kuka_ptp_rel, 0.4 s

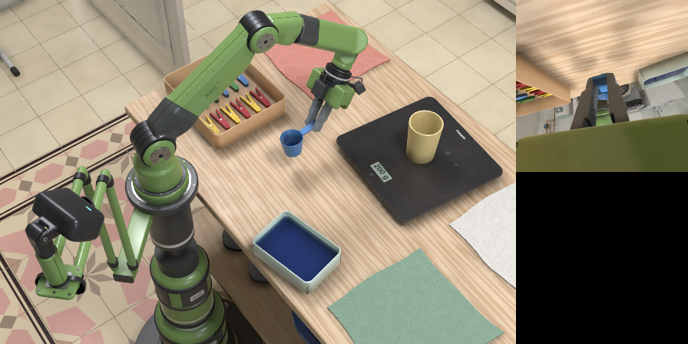R joints -37 48 77 -41 104 -38, 323 201 947, -33 -42 -85, 72 -69 6, 17. Camera 450 -1051 2369, -13 61 -78, 99 16 -4

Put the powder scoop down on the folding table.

PTP_REL {A1 1.89, A2 1.91, A3 7.10, A4 9.21, A5 -8.23, A6 7.49}
GRIP(0.0)
